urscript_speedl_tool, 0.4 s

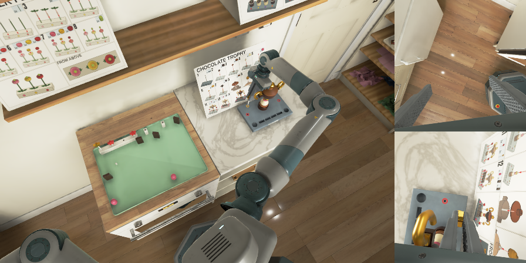R 268 1085 762, -18 98 -12, -44 3 90, 11. L -661 991 -233, 0 100 0, 52 0 85, 128. Base. Camera 2063, -1 89 46, 100 2 0

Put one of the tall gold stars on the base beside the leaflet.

speedl(in_tool([0.002, 0.001, 0.001, 0.01, -0.01, 0.00]), a=5) # right
rq_move(204) # right
speedl(in_tool([0.000, 0.000, 0.000, 0.00, 0.00, 0.00]), a=5) # left
rq_move(0) # left
set_base([0.000, 0.000, 0.000])
